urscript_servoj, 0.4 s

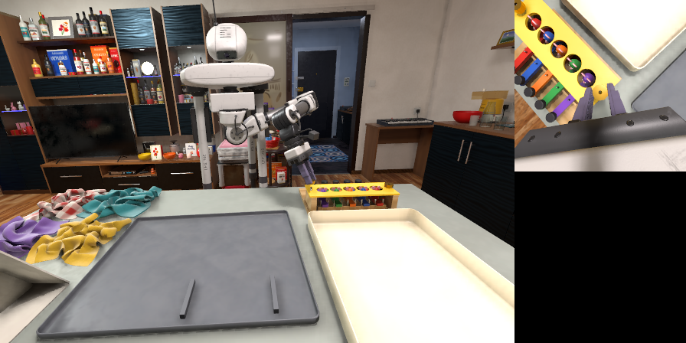R joints -89 108 83 131 99 82 -90, 643 192 121, 33 31 -89, 69 -72 0, 26. Torso joints 556. Base. Camera 1324 -145 411, -92 21 -33, 23 97 -4
servoj([-1.5504, 1.8911, 1.4520, 2.2899, 1.7242, 1.4272, -1.5681])
rq_move(195)
set_torso([0.556])
set_base([0.000, 0.000, 0.0000])

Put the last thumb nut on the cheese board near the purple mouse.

servoj([-1.5523, 1.8898, 1.4649, 2.2916, 1.7335, 1.4318, -1.5962])
rq_move(254)
